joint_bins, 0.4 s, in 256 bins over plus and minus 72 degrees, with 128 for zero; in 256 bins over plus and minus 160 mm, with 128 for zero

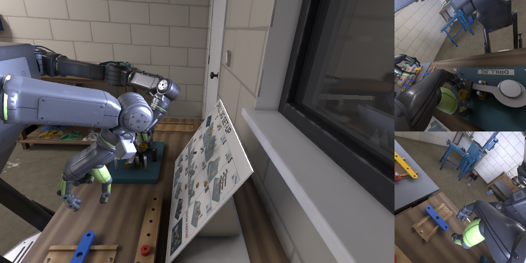R joints 108 42 -122 77 -63 111 14, 440 -342 125, -1 0 -100, -97 -26 1, 37, tips 15 21 125, 24 73 125, 7 73 125, -10 40 66, -21 39 59. L joints 83 4 -82 47 116 -94 -96, 499 -21 86, 0 0 -100, 76 65 0, 26, tips 16 -25 125, 24 -67 125, 6 -66 125, -10 -43 56, -22 -42 51. Torso joints 426. Base. Camera 638 -717 478, 7 90 -43, 100 -5 6

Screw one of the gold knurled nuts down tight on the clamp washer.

129 128 128 128 128 129 128 99 128 128 128 128 128 128 128 128 128 128 128 128 128 128 128 128 149 125 164 126 164 182 80 128 129 128 128 128 128 128 127 128 128 128 128 128 128 128 125 128 128 128
